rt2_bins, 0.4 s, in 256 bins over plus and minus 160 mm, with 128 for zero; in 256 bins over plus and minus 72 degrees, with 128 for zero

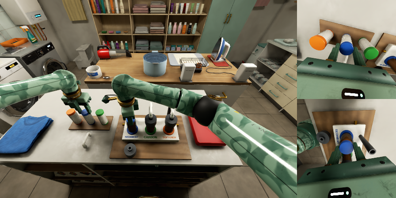R 436 91 139, 0 -1 -100, 98 20 0, 40. L 499 351 115, -1 0 -100, -1 -100 0, 41. Base. Head 0 45. Camera 124 1 590, 71 0 -71, 1 -100 0

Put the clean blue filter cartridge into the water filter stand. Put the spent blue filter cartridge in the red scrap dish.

0 128 128 136 128 128 128 184 128 129 134 128 128 128 183 128 128 128 128 128
